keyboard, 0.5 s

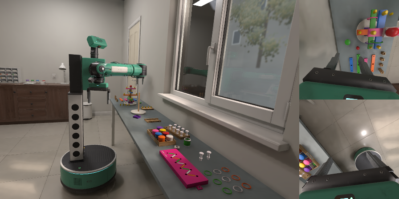R -312 231 1041, 1 100 0, -100 1 1, 110. L -121 218 2268, 1 100 0, -100 1 -8, 62. Base. Camera 494, 1 19 98, 100 -6 0

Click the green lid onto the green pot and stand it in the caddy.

L> d6 f121 w8
